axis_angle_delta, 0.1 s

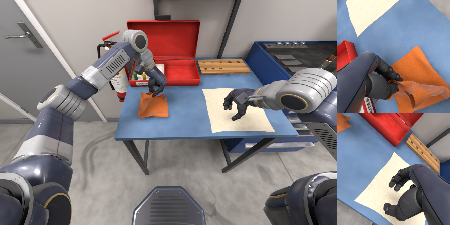R 405 -243 960, -1 0 -100, 99 12 -1, 35, tips 15 22 124, 24 72 125, 6 72 126, -10 40 66, -21 39 59. L 547 70 923, -2 32 -95, -5 95 32, 0, tips 15 -39 125, 25 -47 125, 6 -49 126, -10 -43 56, -22 -42 51. Base. Head 0 52. Camera 109 -1 1339, 61 0 -79, 0 -100 0

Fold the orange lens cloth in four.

right position: 0.0 0.0 0.0; thumb: 0.0 0.1 0.0; index: 0.0 0.0 0.0; middle: 0.0 0.0 0.0; ring: 0.0 0.0 0.0; little: 0.0 0.0 0.0
left position: 0.1 -1.1 -0.8; rotation: 1.00 0.02 0.00 3.5; gripper: 0.0; thumb: 0.3 -2.9 -1.4; index: -0.6 1.3 -0.6; middle: -0.1 1.6 -1.0; ring: 0.0 0.0 0.0; little: 0.0 0.0 0.0
base: 0.0 0.0 0.0
